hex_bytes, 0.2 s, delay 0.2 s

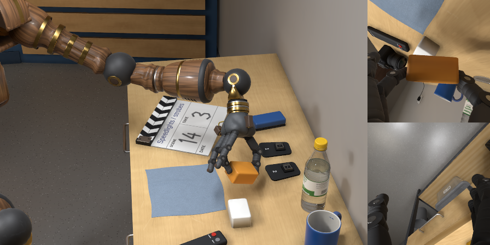R -334 1027 798, 0 100 0, 64 0 77, 126, tips 0 -75 145, 23 74 147, 0 74 147, -23 74 147. L 126 1028 1243, 1 67 -74, 84 39 37, 67, tips 0 49 145, 23 -80 144, 0 -36 147, -23 -89 140. Camera 1122, -1 58 82, 100 2 0

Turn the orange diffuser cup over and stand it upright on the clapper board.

8008008008008008000008008008008008008008008008008008008008CF8B66F680284763294F800800800800800800800800800800800800
